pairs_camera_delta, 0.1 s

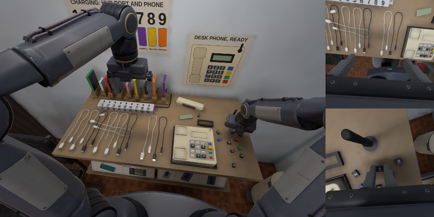R 350 114 724, 7 50 86, 94 25 -22, 17. L -104 -59 510, 0 66 75, 99 9 -8, 110. Base. Camera 1511, 0 -66 -75

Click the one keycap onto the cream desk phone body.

R: position x=-34 y=-7 z=-23 rotation rx=+0.0 ry=-1.4 rz=-1.5 grip=-17 | L: position x=+0 y=+0 z=+0 rotation rx=+0.1 ry=+0.0 rz=+0.0 | base forward=+0 left=+0 turn_left=+0.0
